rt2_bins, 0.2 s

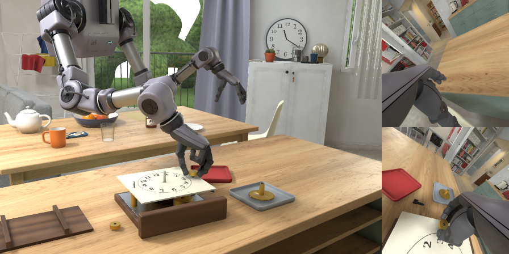R 605 -437 946, -1 0 -100, 91 42 0, 22, tips 15 27 124, 22 65 125, 5 65 126, -12 43 56, -28 40 50. L 550 280 1026, 0 0 -100, -100 0 0, 96, tips 15 12 123, 26 -105 124, 5 -106 125, -16 -106 122, -40 -102 103. Base. Camera 889 -1375 1301, -29 93 -23, 95 30 2

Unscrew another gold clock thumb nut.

0 128 128 128 127 129 46 178 128 127 128 128 130 128 128 130 128 128 128 128 128 128 128 128 128 128 128 128 128 0 128 128 128 128 128 128 128 128 128 128 128 128 128 128 128 128 128 128
